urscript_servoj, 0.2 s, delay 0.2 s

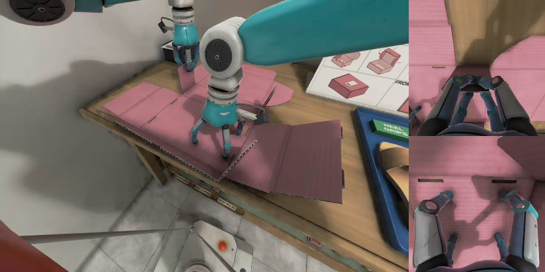R joints 76 -2 -93 63 80 -68 -44, 374 84 14, -1 0 -100, -60 80 0, 107, tips 0 -60 123, 60 0 123, 0 60 123, -68 0 122. L joints 56 28 -37 53 52 -91 -121, 580 269 81, 0 -1 -100, 81 59 -1, 0, tips 0 7 122, 8 0 122, 0 -7 123, -7 0 122. Torso joints 479. Base. Head 22 51. Camera 145 28 306, 58 24 -78, 38 -93 0
servoj([1.3262, -0.0362, -1.6318, 1.0997, 1.3898, -1.1910, -0.7650]) # right
rq_move(39) # right
set_thumb([0.000, -0.060, 0.123]) # right
set_index([0.060, 0.000, 0.123]) # right
set_middle([0.000, 0.060, 0.123]) # right
set_ring([-0.068, 0.000, 0.122]) # right
servoj([0.9790, 0.4847, -0.6480, 0.9267, 0.9159, -1.5937, -2.1119]) # left
rq_move(254) # left
set_thumb([0.000, 0.007, 0.122]) # left
set_index([0.008, 0.000, 0.122]) # left
set_middle([0.000, -0.007, 0.123]) # left
set_ring([-0.007, 0.000, 0.122]) # left
set_torso([0.479])
set_base([0.000, 0.000, 0.0000])
set_head([0.3890, 0.8942])

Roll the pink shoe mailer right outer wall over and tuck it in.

servoj([1.3034, -0.0550, -1.6537, 1.0700, 1.3713, -1.1701, -0.7667]) # right
set_index([0.058, 0.000, 0.124]) # right
set_ring([-0.059, 0.000, 0.123]) # right
servoj([0.8612, 0.5879, -0.6210, 1.2444, 0.8986, -1.6282, -1.9893]) # left
rq_move(255) # left
set_thumb([0.000, -0.024, 0.095]) # left
set_index([-0.031, 0.000, 0.080]) # left
set_middle([0.000, 0.034, 0.076]) # left
set_ring([0.032, 0.000, 0.079]) # left
set_head([0.3862, 0.8939])
